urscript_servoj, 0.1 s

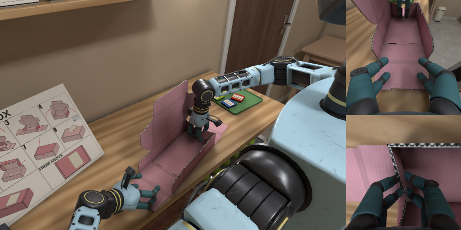R joints 73 35 -91 99 73 -81 -37, 452 -105 20, 2 0 -100, -22 98 0, 0, tips 17 -5 130, 19 8 131, -19 8 130, -19 -5 129. L joints 3 81 -36 114 133 -40 1, 379 209 40, 18 -80 -57, -98 -22 0, 59, tips 19 38 131, 19 -38 131, -19 -37 131, -19 38 131. Torso joints 754. Base. Camera 7 426 659, 59 -52 -61, -66 -75 1
servoj([1.2731, 0.6089, -1.5885, 1.7356, 1.2821, -1.4144, -0.6407]) # right
rq_move(255) # right
set_thumb([0.017, -0.005, 0.130]) # right
set_index([0.019, 0.008, 0.131]) # right
set_middle([-0.019, 0.008, 0.130]) # right
set_ring([-0.019, -0.005, 0.129]) # right
servoj([0.0511, 1.4214, -0.6205, 1.9841, 2.3133, -0.6999, 0.0129]) # left
rq_move(120) # left
set_thumb([0.019, 0.038, 0.131]) # left
set_index([0.019, -0.038, 0.131]) # left
set_middle([-0.019, -0.037, 0.131]) # left
set_ring([-0.019, 0.038, 0.131]) # left
set_torso([0.754])
set_base([0.000, 0.000, 0.0000])

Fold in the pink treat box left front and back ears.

servoj([1.2596, 0.5998, -1.5986, 1.7097, 1.2828, -1.4070, -0.6553]) # right
rq_move(254) # right
set_thumb([0.018, 0.008, 0.124]) # right
set_index([0.019, -0.013, 0.119]) # right
set_middle([-0.019, -0.013, 0.119]) # right
set_ring([-0.019, 0.015, 0.119]) # right
servoj([0.0688, 1.4031, -0.6256, 1.9801, 2.2847, -0.7075, 0.0421]) # left
rq_move(119) # left
set_middle([-0.019, -0.038, 0.131]) # left
set_torso([0.753])
set_base([0.000, 0.000, -0.0002])
